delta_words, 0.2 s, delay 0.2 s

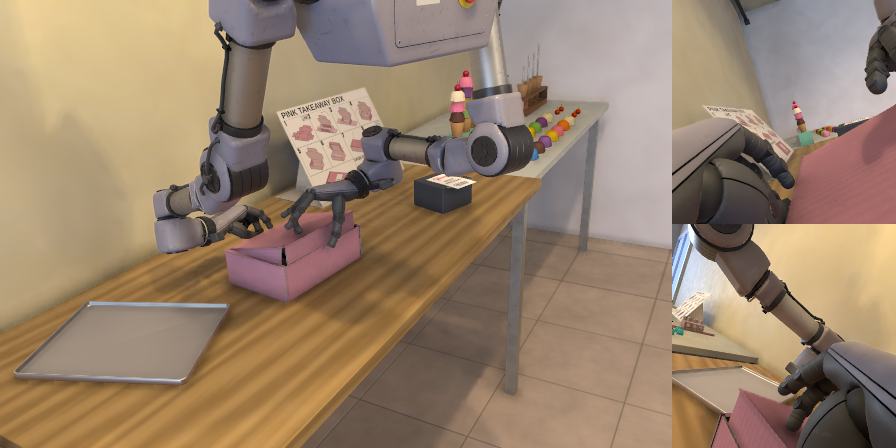R -84 488 1185, -42 79 -45, -84 -52 -12, 75, tips 11 -7 123, 25 98 127, 5 69 124, -13 69 123, -40 102 103. L -205 541 1303, 59 72 37, -28 61 -75, 0, tips 17 -49 123, 23 -77 126, 5 -47 124, -11 -40 66, -27 -38 60. Base. Camera 1387, -2 37 93, 100 6 0

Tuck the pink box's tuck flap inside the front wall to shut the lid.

R right 4 down 30 near 4 tipaway 0 close 1t500500500i500500500m500500500r500493498l500500500 L right 1 down 1 near 1 open 1t498506502i499509500m500497502r500500500l500500500 B500500500
